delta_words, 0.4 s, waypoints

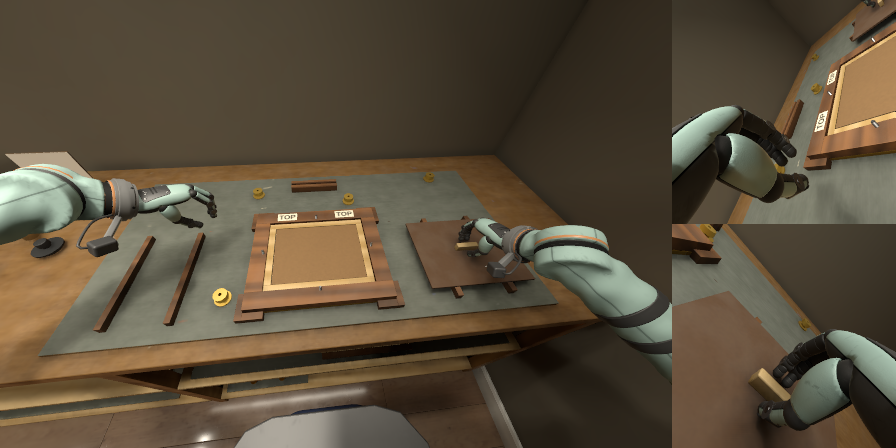R 316 418 313, -2 98 21, -10 -21 97, 27, tips 13 20 105, 18 59 105, 3 59 106. L -262 338 314, 22 95 22, -66 31 -68, 19, tips 13 -23 105, 18 -55 105, 4 -55 105. Base. Camera 464, 1 74 67, 100 -2 0

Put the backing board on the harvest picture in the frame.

R down 1 tipaway 0 close 11t500506500i500495500m500494499 L right 0 tipaway 0 close 1t500500500i500500500m500500500 B500500500
